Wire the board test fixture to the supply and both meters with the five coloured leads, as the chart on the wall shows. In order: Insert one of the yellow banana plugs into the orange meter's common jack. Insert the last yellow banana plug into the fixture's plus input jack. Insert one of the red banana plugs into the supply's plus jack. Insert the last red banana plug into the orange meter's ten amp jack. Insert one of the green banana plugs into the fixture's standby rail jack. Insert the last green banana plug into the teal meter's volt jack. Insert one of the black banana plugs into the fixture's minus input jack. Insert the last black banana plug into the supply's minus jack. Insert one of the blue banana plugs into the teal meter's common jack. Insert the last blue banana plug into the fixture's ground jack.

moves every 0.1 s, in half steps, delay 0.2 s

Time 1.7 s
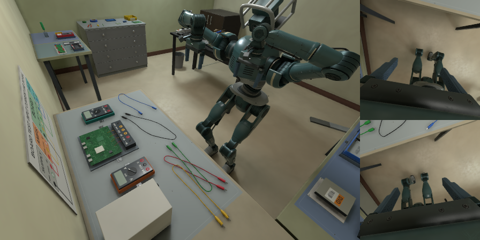C541 R528599484500600500443500582110e516555558 L588596435501600500444500583110e647553392

hold
B502499500
B507495500
B513489500
B520484500
B526479500
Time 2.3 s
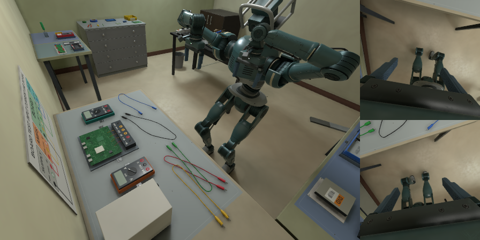C541 R526599484500600500443500582110e515555558 L586596435500600500444500583110e646553392

B532475500
B536471500
B540468500
B542466500
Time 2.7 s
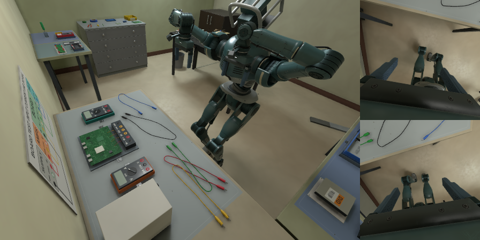C541 R508599486500600500443500582110e495555559 L567596436501600500444500583110e627553393

B544465500
B545464500
B545464500
B544465500
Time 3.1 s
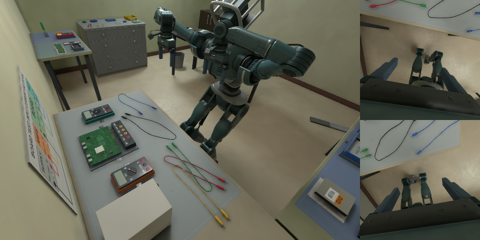C541 R486599487500600500443500582110e477555560 L546596438501600500444500583110e608553395

B542467500
B539470500
B534473500
B529476500
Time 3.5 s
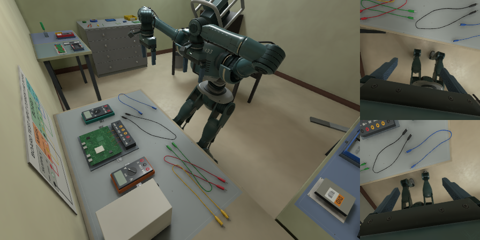C541 R459599489500600500443500582110e447555563 L518596440501600500444501583110e578553397

B524480500
B519485500
B512491500
B505496500
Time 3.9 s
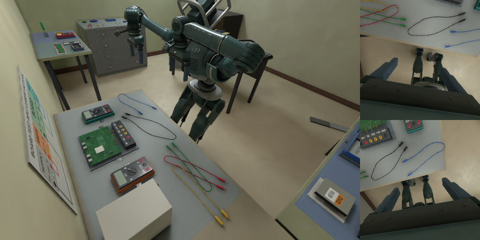C541 R446599491500600500443500582110e435555564 L505596441501600500444501583110e566553398

hold
hold
hold
hold
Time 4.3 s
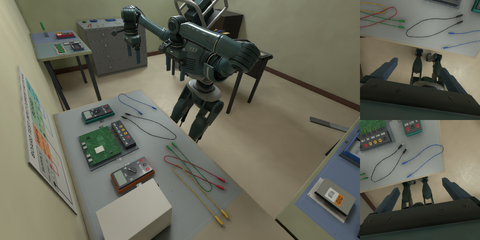C541 R443599491500600500443500582110e431555564 L503596441501600500444501583110e562553398

hold
L504506490497488499500
L511512476496474500500
L519522457493456499500
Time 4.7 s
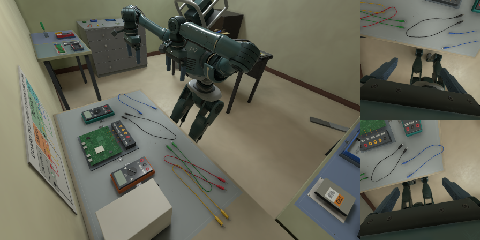C541 R443599491500600500443500582110e431555564 L503596441501600500443501582110e562553398

L526530439490438498460
L531534430488426497460e544520492
L532536428488424497460e545522494
L532536428487424499460e543528493
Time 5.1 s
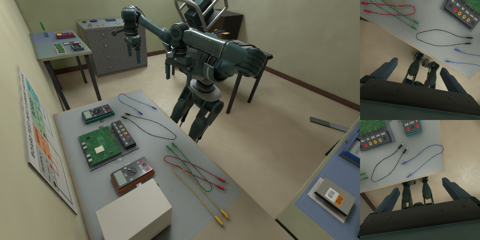C541 R443599491500600500443500582110e431555564 L508602428504600493412507547101e571557396

L533538425485422500460e541530494
L533536425481422501463e539530494
L532536428480424504500e535532496
L532536428481424506500e538532497
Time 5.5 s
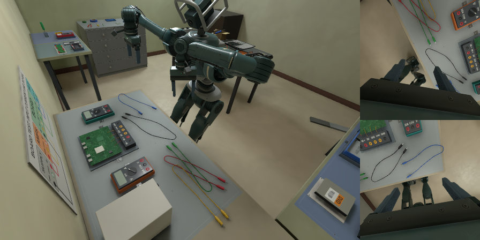C541 R443599491500600500443500582110e431555564 L515610414510599487400510497070e578562395

L533536425479424507500
L533536425477424508500
L532536428478426509500
L532536428476426510500
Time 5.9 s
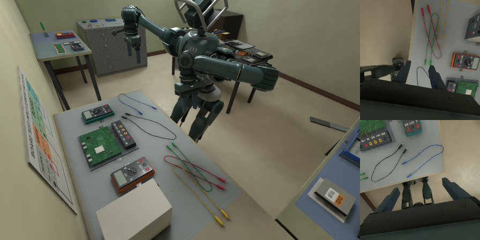C541 R443599491500600500443500582110e431555564 L523619396516596478423498436046e587571394

L534536427474426511500
L533534425473426514500
L532536428472428516500
L532536428470428517500
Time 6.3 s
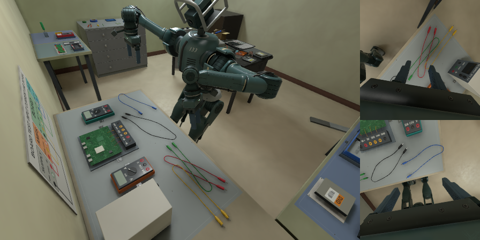C541 R443599491500600500443500582110e431555564 L530627380522593471470478407046e593579394

L532536428469430520500
L532536428469430520500
L532536428469430520500
L532534428466432523500
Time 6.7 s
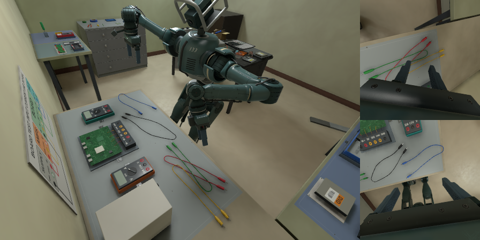C541 R443599491500600500443500582110e431555564 L536634366526590464518459411046e596583395

L532534428465434526500
L532534428465434526500
L530534427463434526500
L530534427462436529500
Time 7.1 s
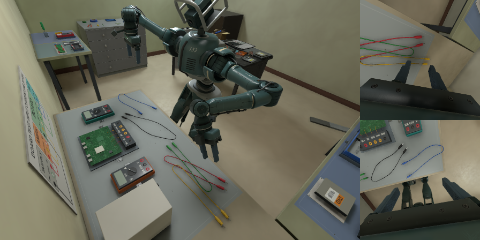C541 R443599491500600500443500582110e431555564 L544642350531585458565448445046e598587395

L531534428462438529500
L531534428462438529500
L531534428461440532500e483510490
L531536428460442534500e483516490
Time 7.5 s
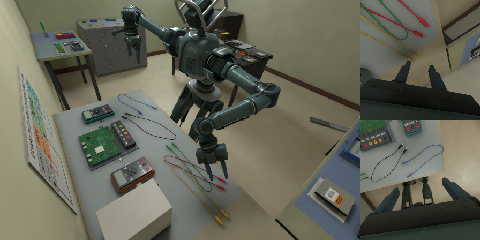C541 R443599491500600500443500582110e431555564 L551649334537579451590457498046e596588394

L531538430458442535500
L526548439462450529500
L518556451471462523500
L507550471482478514500
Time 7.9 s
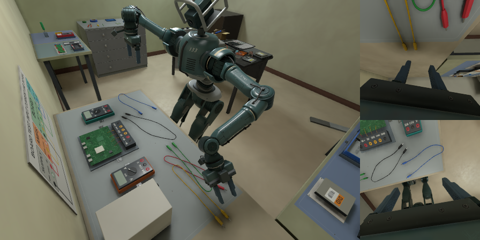C541 R443599491500600500443500582110e431556564 L558658318541573445587487547046e591590392

L501536491494492507500
L500520500499498503500
L500510500
hold
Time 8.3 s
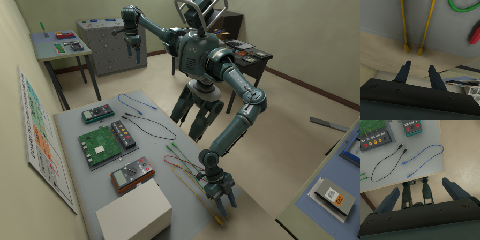C541 R443599491500600500443500582110e431556564 L560668313543571444580500560046e584593390

hold
hold
L498502501500500500475
L498506501
L496508500500498500500
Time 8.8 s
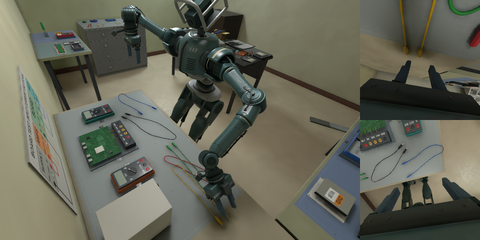C541 R443599491500600500443500582110e431556564 L560668313543571444580500560046e583593390

L496510500
L496510500
L497510499
L497510499500498500500
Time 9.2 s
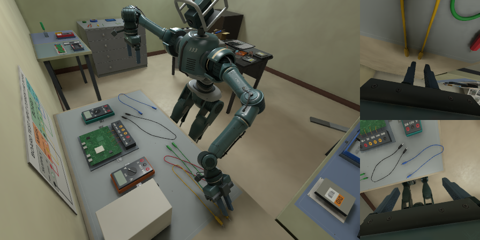C541 R443599491500600500443500582110e431556564 L559670313543571444579500561021e582594390

L497510499
L496508500
L496510502
L498510501
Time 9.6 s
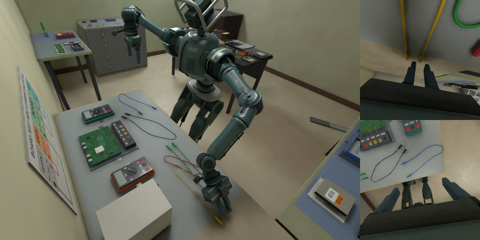C541 R443599491500600500443500582110e431556564 L558672313544571444579500562021e579595389

L500510500
L500510500
L500510500
L500510500
